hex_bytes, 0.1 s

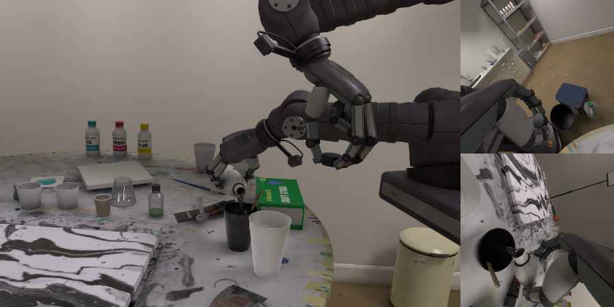R 19 346 1001, -15 82 56, -97 0 -26, 43, tips 15 11 140, 25 68 141, 7 69 141, -10 36 58, -23 36 52. L 164 181 652, 0 100 0, -83 0 55, 22, tips 16 -22 139, 24 -56 140, 6 -60 141, -10 -36 57, -23 -36 51. Camera 484, 1 27 96, 100 -4 0

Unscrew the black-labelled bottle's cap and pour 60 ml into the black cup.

80880281F8068C87FEC01800800800800800800800800800800800800800800800800800800800800800F18800800800800800800800800800800800800800800800
